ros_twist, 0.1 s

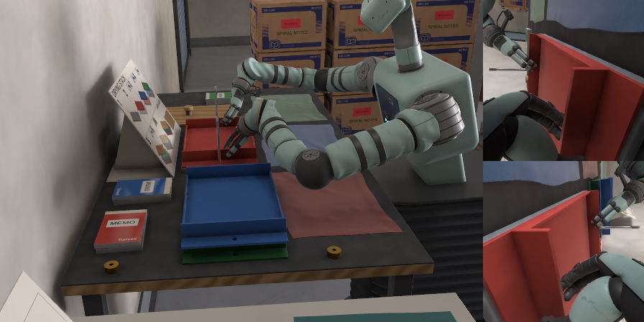R 587 -387 866, 60 -1 -80, 2 100 0, 30, tips 13 18 104, 17 60 105, 4 61 105. L 586 -93 866, 61 -2 -80, 2 100 -1, 30, tips 13 -18 104, 18 -60 105, 3 -61 105. Base. Camera 621 1337 1444, -5 -92 -39, -100 6 -3

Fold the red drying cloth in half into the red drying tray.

right_twist: {linear: {x: -0.053, y: 0.005, z: 0.088}, angular: {x: 0.00, y: 0.00, z: 0.00}}
right_gripper: {position: 0.034}
right_thumb: {thumb_x: -0.001, thumb_y: -0.009, thumb_z: 0.000}
right_index: {index_x: 0.000, index_y: 0.000, index_z: 0.000}
right_middle: {middle_x: 0.000, middle_y: 0.000, middle_z: 0.000}
left_twist: {linear: {x: -0.048, y: 0.003, z: 0.087}, angular: {x: 0.00, y: 0.00, z: 0.00}}
left_gripper: {position: 0.033}
left_thumb: {thumb_x: 0.000, thumb_y: 0.000, thumb_z: 0.000}
left_index: {index_x: 0.000, index_y: 0.000, index_z: 0.000}
left_middle: {middle_x: 0.000, middle_y: 0.000, middle_z: 0.000}
cmd_vel: {linear: {x: 0.000, y: 0.000}, angular: {z: 0.00}}
